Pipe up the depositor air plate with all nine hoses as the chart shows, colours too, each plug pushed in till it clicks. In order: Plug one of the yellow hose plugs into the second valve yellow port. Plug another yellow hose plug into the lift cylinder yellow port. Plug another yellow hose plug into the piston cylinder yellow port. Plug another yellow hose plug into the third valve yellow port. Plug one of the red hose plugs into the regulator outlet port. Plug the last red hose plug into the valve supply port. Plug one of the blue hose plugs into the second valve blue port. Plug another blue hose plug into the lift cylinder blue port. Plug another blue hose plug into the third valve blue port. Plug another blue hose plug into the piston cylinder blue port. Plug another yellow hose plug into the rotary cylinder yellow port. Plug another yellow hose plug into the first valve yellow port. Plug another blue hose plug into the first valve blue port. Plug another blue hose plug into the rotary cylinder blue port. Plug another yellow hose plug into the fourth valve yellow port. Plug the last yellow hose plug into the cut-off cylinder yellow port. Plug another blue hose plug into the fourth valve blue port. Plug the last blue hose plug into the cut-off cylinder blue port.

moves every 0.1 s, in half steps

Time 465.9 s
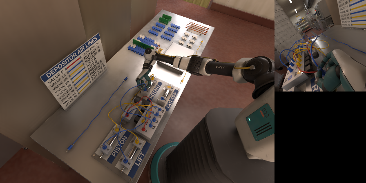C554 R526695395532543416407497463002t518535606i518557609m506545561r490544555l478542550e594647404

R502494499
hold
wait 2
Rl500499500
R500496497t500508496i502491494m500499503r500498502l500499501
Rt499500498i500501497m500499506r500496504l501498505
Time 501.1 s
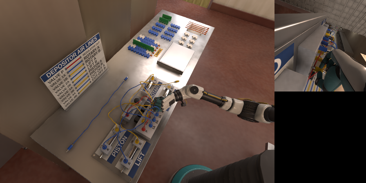C554 R534692368411534531466496406002t517534607i518557609m507544564r490543556l478542551e655662343

R513522503497502513500t503517490i504484489
R511528506494502508500t503520489i504482487m500500499r500501499
R505524504492500504500t504521487i505480485l500500499
R499522502t505523486i505478483m500501499
R501522496497500500500t506525484i506476481
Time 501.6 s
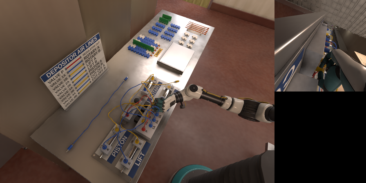C554 R535694369409528530466489407001t514535606i518557609m507545563r490543556l478542551e655661344

R503522493
R511522493
R513522497500500497500
R510524500
R506524502
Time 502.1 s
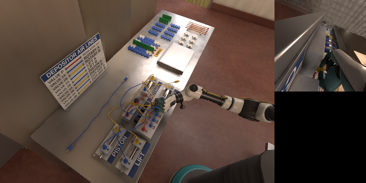C554 R535695369409529529466487407000t514536606i518557610m507545563r490543556l478542551e656661344

R502526501
R501528498
R503530497
R505530497
R503518497507502495500
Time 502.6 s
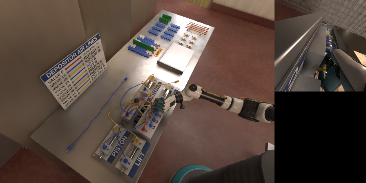C554 R535695369409528529466487407000t513536606i518558610m507545563r490543556l478542551e655661344

R499506494512502494500
R499504494
hold
hold
R500498497
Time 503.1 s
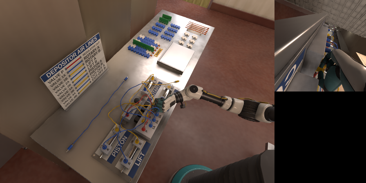C554 R535695369409529530466492406000t514536606i518557610m507545563r490543556l478542551e656661344

R501490498
hold
Rt506522484i506477481
Rt504519488i504480486m500500499r500501499l500501499
Rt503515491i503484489m500500498r499501498
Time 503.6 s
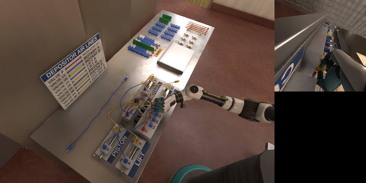C554 R535694369410529531466493406001t515536607i518557610m507545563r490543556l478542551e657661344

Rt503512493i503487491
Rt503514491i503484489m499500500r500499500
Rt503517490i503482488m500500501l501499501
Rt503515492i504484490
Rt503516490i504483488
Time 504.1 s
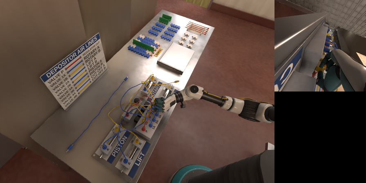C554 R535694369410529531465492406001t515535606i518557609m507545562r490543555l478542550e657661344

Rt502512493i503487492
Rt501504498i501496498
R501500498t500499500i500501500
Rt500496501i500503500
R500498497503500500500t500494501i500506499
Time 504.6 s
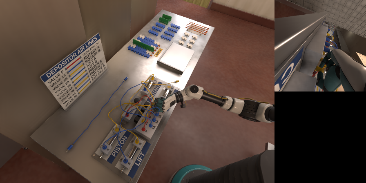C554 R535694369410529531465492407005t515533607i518560610m507545562r490543555l478542551e657661344

R498494496510498498500t502493500i500507498m500499505r500497503l501498502
R498490493515496497500t502498499i500506498m500499506r500498506l501498505
R499490492513496497500i500505499m500500506r500499504l500499504
R500492490507498498500m500500506r500500506l500499506
Rm500499505
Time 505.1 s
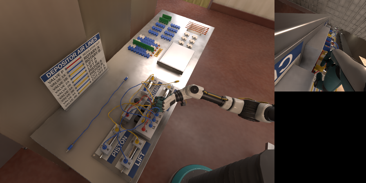C554 R535693370410529532467500406010t517529606i518565607m507544571r490540563l478539557e656661344

Rm499499504r500500504
Rt500501500r500500502l501500502
R500496490t500505501i500497501
R500496487t500505500i500496501m500500501
R499498486i500496500
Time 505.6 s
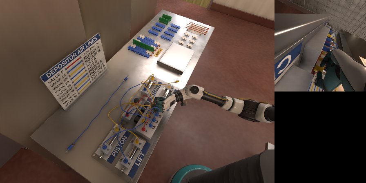C554 R535693369410529531467500406004t517534606i518561608m506543574r490540566l479539560e656662343

Ri501495500
Rt500497500i500498500
R498500490t501500499i501498499m500500499l500500499
R499500492502500501500t501505497i501496497m500500497r500500497l500500497
R499500492t501509496i501494496m500500497l501500497
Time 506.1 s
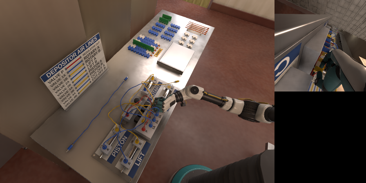C554 R535693368410529531467500405002t518533606i519557607m506543573r490540565l479539559e656662343

Rm500500497r500500497
Rt501509496i502492496m500500497r500500497l501501497
Rm500500497
Rt501512494i502489494m500500497r500500497l500500498
R501504493498500499500t502520488i503483488m500500497r500500497l500500498
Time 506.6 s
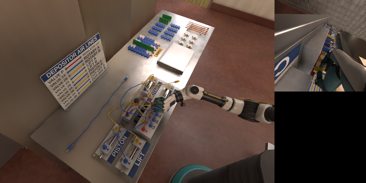C554 R535693368410529531468500405001t517534606i518557608m506543567r490540560l479539554e656662343

R499506494496500499500t503524485i505479485m500500497
R503514497493500499500t504525484i505478484m500500497r500501498l500501498
R504522501492500501500m500501498
R501524498r499501499l500501499
R497524495494500501500i505477482m500501499r499501499l500501499
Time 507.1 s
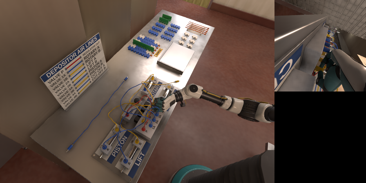C554 R535694369409530529468495405000t515536606i518557608m506544564r490541557l479541552e655661344

R499524489
R503524487
R509524489r500501499l500501499
R512524492
R510524498
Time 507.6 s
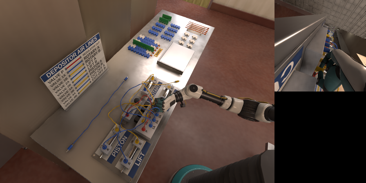C554 R535694369409531529468493406000t515536606i518557608m506545563r490543556l478542551e655661344

R504526498
R501526496
R499524492
R502528491
R505526491
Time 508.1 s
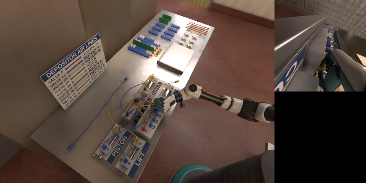C554 R535695369409530528468493405000t515536606i518558609m506545563r490543556l478542551e654661344

R502516491505502497500
R500506490509502495500
R499504489510502498500
R499504492
hold
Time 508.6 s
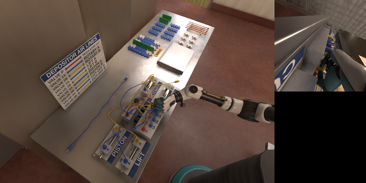C554 R535695369410531530468497405000t516536606i518557609m506545563r490543556l478542551e655662343

hold
R500498490
R500490490
hold
R502490491
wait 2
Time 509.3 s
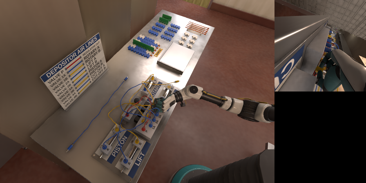C554 R535695369410531530468498405000t517536606i519557609m506545563r490543556l478542551e656662343

R500496490t501513493i502487492
R500498490t499500500i500499500
R502500491500500500500t499498500i499502500
Rt499496500i499504499
Rt500492500i498510499m500499503r500499502l500499501
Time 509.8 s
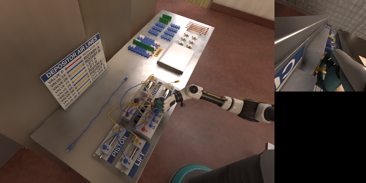C554 R535695369410531530468497405003t516534606i519558609m506545563r490543556l478542551e655661343

R500496490t500492500i498510498m500500506r500497503l501497503
R502480488t501497500i498510499m500499507r500498506l500499504
R505456484t501501500m500500506r500499504l500499503
R509424482i499508500m500500505r500500503l501499505
R513406484500502497500i499505500r500500502
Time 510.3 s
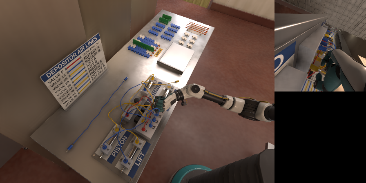C554 R535689368410531530468498405013t517528606i517568607m506544572r490540562l478539556e658661345

R512402492497506487500m500500502r500500502l501500504
R513410497493512474500i499500501r500500502l500500502
R516424503491520464500i500496501r500500502
R523436513490532458500i501495501r500500502
R531454522490542458500
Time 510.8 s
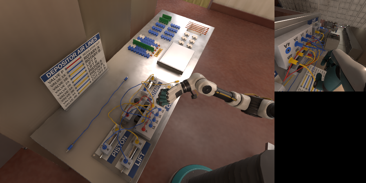C554 R540671368422550537457501410013t517528606i517568608m506544574r490540565l478539560e660658348

R536470529491550464500i500498500
R539484531491556472500
R539492531494562482500
R539494531496566492500
R540498533497570503500
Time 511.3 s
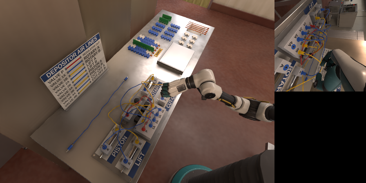C554 R549667376453566559426507433012t517528606i517566608m506544574r490540566l479539560e657662344

R542500534499570514500
R546500535500570526500
R551500539501566534500
R558502547502560542500
R553502543503546541500
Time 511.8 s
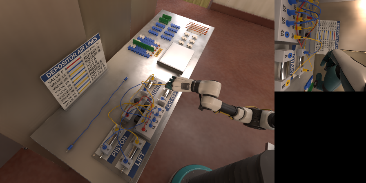C554 R560667386480563575402490482012t517528606i517566608m506544574r490540566l479539560e665668336

R534502525503526525500
hold
R500500497502502501500
hold
hold
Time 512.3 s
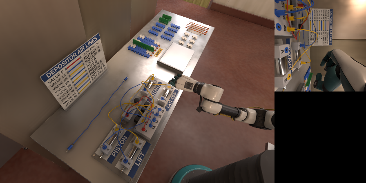C554 R566667391483559579403475498012t517528606i517566608m506544574r490540566l479539560e670668336

R500498500
hold
B502500499
B510498497
B522494494
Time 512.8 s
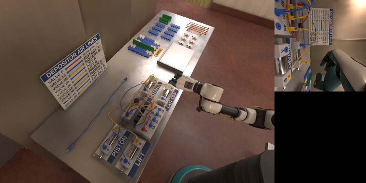C554 R566667392483559579403475498012t517528606i517566608m506544574r490540566l479539560e669668336

B531492491
B533492491
B528493492
R502494494 B515496496
hold
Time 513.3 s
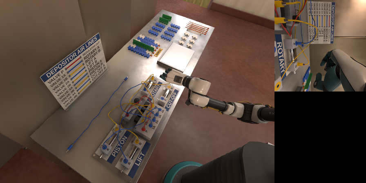C554 R555669402486560579403476501012t517528606i517566608m506544574r490540566l479539560e659668343

hold
hold
hold
hold
hold
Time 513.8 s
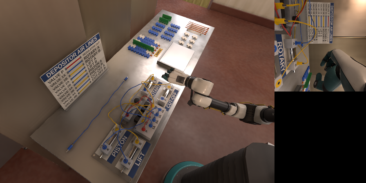C554 R557667401486559579403476501012t517528606i517566608m506544574r490540566l479539560e659668342

hold
hold
hold
R527496521494516501500
R552498544488532499500
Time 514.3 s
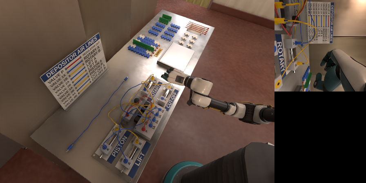C554 R558667402487560579403475503012t517528606i517566608m506544574r490540566l479539560e660667343

R570500563483548499500
R570504566478556499500
R566508563478562499500
R561514559477566497500
R554528551477566497500
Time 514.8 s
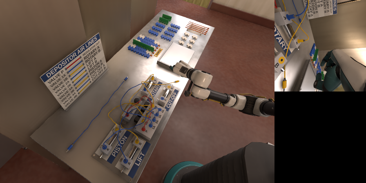C554 R575670416520572566414480548012t517528606i517566608m506544574r490540566l479539560e659662352

R548542546477564497500
R538562539477564497500
R529576532478564499500
R519588522478560499500
R513592515481552498500
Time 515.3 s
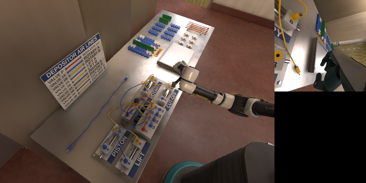C554 R585685425547581534449494586012t517528606i517566608m506544574r490540566l479539560e643662350

R507586508487536500500
R503568502493520500500
R501538498
R502516497
hold
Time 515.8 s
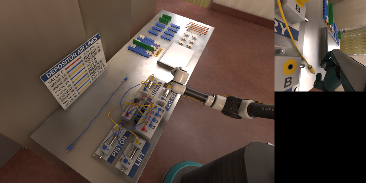C554 R586700425552583519465500594012t517528606i517566608m506544574r490540566l479539560e635661347

R501496498
hold
hold
hold
R500494500
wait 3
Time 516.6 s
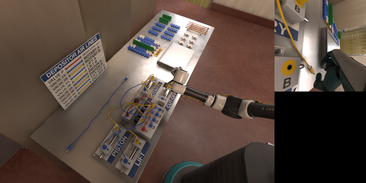C554 R586700426552583519465500594012t517528606i517566608m506544574r490540566l479539560e635661347

R502522497502504501500
R502546497
R504556495501504498500
R502540497
R502520497
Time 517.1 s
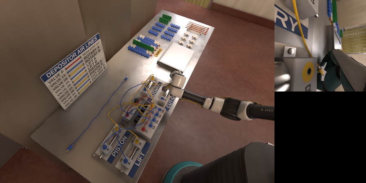C554 R586709426553583519467500594012t517528606i517566608m506544574r490540566l479539560e633662345

hold
R504504495499500502500
hold
hold
hold
Rt500504500i500495500
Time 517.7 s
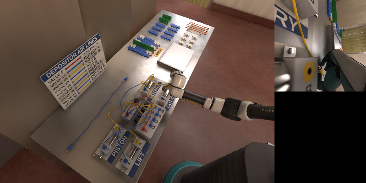C554 R586709426552583519467499595011t517528606i517566607m506544574r490540566l479539560e633662345

hold
hold
Rt501502500i501496500
Ri500496501
Rt500498501i500496501
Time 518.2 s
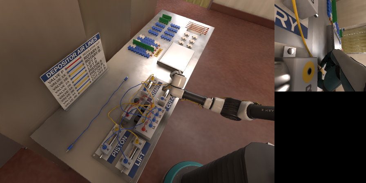C554 R586709426552583519467499594004t517533606i518560607m506543574r490540566l479539560e633662345

Rt500496501i500496501
Rt500502499i500498499
Rt501507497i501495497m500500497r500500497l501501498
Rt501511496i501493496
R501498496t501508497m500500497r500500497l501500497
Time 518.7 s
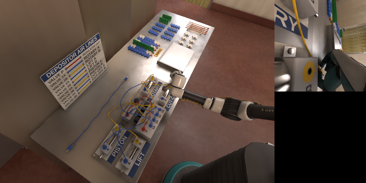C554 R586709426552583519467499595003t517534605i518558607m506544571r490540563l479540558e633662345

R501490496t501508497i501492497m500500497r500500497l500500498
R501472496498500499500m500500497l500500498
R502448497497500500500t501507497m500500497r500500497l500500498
R501422498484498505500t501504498i501495498m500500497l501501498
R501402498463492509500t501503498i501496498m500500497r500501497l500501498
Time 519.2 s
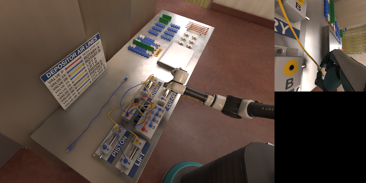C554 R586702425552584516467503594002t517534606i518558608m506544567r490540560l479540554e635661348

R496392499445488516500m500500497l500501498
R494394498436484522500t500505498i501495497r500501498l500500498
R494404495437484527500t500506498i501494497m500501498l500501498
R493410492439482531500t500507497i501493496r500501499
R488418486441482538500i501492496
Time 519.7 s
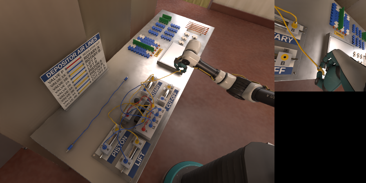C554 R584678423534591476450539577003t517534606i518558607m506545563r490541557l478542551e641645366

R483426479444484543500t501509496i502491495r499501499
R476436472448486548500r499501499
R471446463451488551500r500501499
R466460456456490554500i501491495
R461472452461494558500
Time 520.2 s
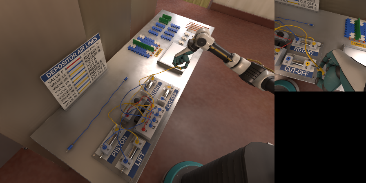C554 R576666415505583444426541554002t517534606i518558608m506545563r490543556l478542551e652630377

R456488449464496561500
R454504445467498563500
R459532451470502565500
R472564464473506568500
R486586482480510560500
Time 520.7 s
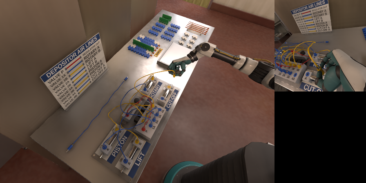C554 R566672404468560426412511546003t518534606i518558608m506545563r490543556l478542551e664628378

R496594492484510548500
R500584497489508532500
R501568496
R499542494
R501518496t501508496i502492496
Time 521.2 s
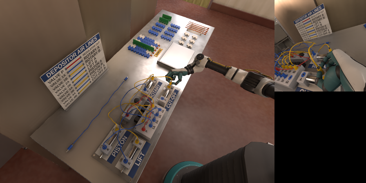C554 R565689403455548424413498550003t518534606i518558608m506545563r490543556l478542551e658640372

Rt500505498i501494497m500501499
Rt500504498i501495497
hold
Rm500499501
Rr500500501
R500500500499500502500
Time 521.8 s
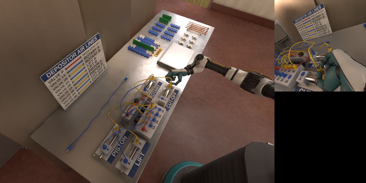C554 R565689403455548425413498550003t517534606i518558608m506545563r490542556l478542551e658640371

R500506500495500504500
R500510497
R499510494
R501506496
R502506497
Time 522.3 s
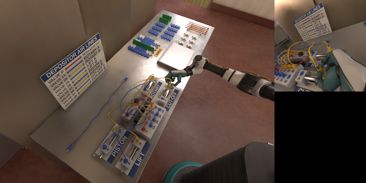C554 R565692404455545423413498550003t518534606i518558608m506545563r490542557l478542551e654642370

hold
hold
R500496497
hold
hold
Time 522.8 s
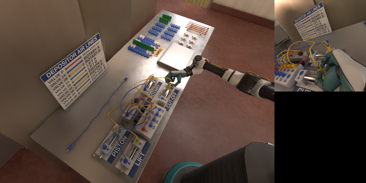C554 R565692404455545423413498550003t518534606i518558608m506545563r490542557l478542551e653642370

hold
R502504497502500501500t500507497i502492496m500500501l500500501
R504512495503500502500t500511495i502489494
R509518492506500505500t500513493i502487492
R511520488506502505500t501516492i503485491m500500499l501500499
R508518489505502506500t501518490i503483489r499501499
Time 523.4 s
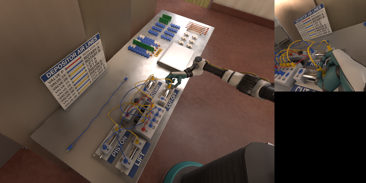C554 R566694403453546425414494550002t518534606i521558608m506545564r490543557l478542552e654643370

R503516490t501519489i501481487l500500499
R499518494502500501500t502521488i505478484
R502516501t501523486i505476481
R508514503500500500500
R513512503
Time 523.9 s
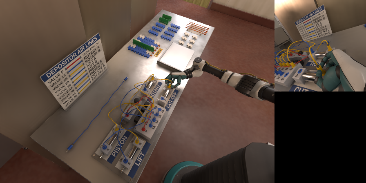C554 R565695403451546426414490550001t520535606i519558608m506544563r489543556l478542551e651643369

R512512497
R512514491
R509516492
R505518494t501523484i504477483m500501499
R506522495
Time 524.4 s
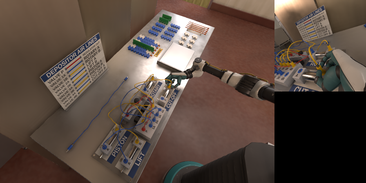C554 R565696403451546426414490550001t520536606i519559608m506545563r489543556l478542551e652643369

R507522498
R506510499498500493500
R502496501496500489500
R501494498
R501494498
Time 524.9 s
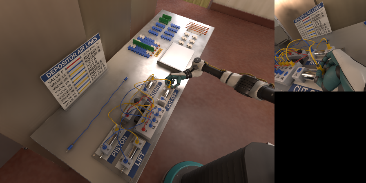C554 R565697403453546424414494550001t521536606i519559609m506545562r489543556l478542551e651643369

hold
hold
R501492498
hold
R501490498
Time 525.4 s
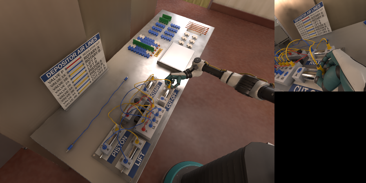C554 R565697403453546424414495550001t520536606i519559609m506545562r489543556l478542551e652643369

hold
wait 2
R501494498t500512493i502487493
R501496498t501500500i500499500
R501498498t500498500i500502500
Rt500496501i500504500
